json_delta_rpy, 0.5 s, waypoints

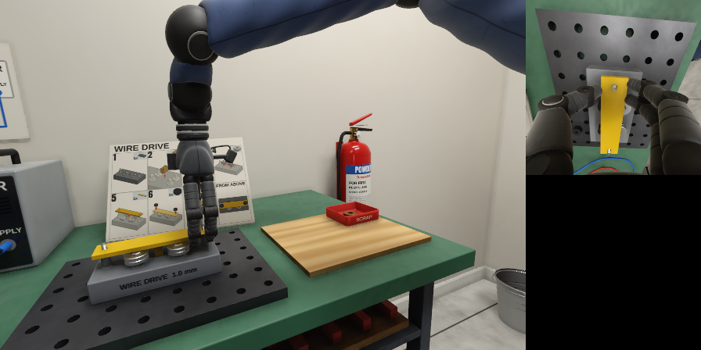R 609 -573 78, 3 2 -100, -50 87 0, 38, tips 0 -30 176, 15 31 178, -15 30 178. Base. Camera 408 -115 266, 14 -97 -18, -99 -13 -6

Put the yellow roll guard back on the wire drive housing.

{"arm": {"position": {"x": 0.5, "y": -0.2, "z": -0.5}, "rotation": {"roll": 0.1, "pitch": -0.1, "yaw": 0.0}, "grip": 0.30, "thumb": {"thumb_x": 0.0, "thumb_y": -5.0, "thumb_z": 0.2}, "index": {"index_x": 0.0, "index_y": 4.6, "index_z": 0.2}, "middle": {"middle_x": 0.0, "middle_y": 4.7, "middle_z": 0.3}}}
